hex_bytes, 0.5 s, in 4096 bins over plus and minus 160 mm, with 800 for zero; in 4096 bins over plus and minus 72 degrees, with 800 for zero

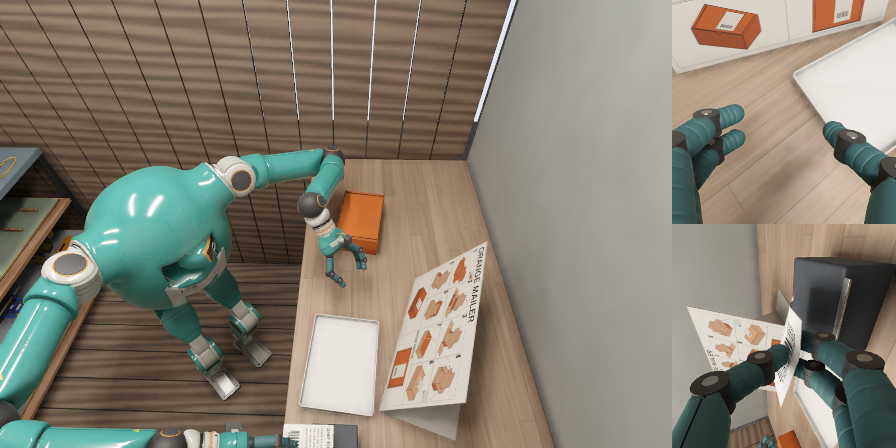R -104 878 162, 91 40 12, -39 92 -6, 0, tips 0 -4 144, 12 13 148, -12 6 147. L 36 899 596, 47 77 -43, -67 -1 -74, 64, tips 0 41 146, 12 -40 147, -12 -40 147. Base. Camera 1030, -1 75 66, 100 1 0

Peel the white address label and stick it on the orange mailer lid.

7027F462E6B47AB702FFF80080080080080080080080080085277C7D16757BD88F7CC800800800800800800800800800800800800
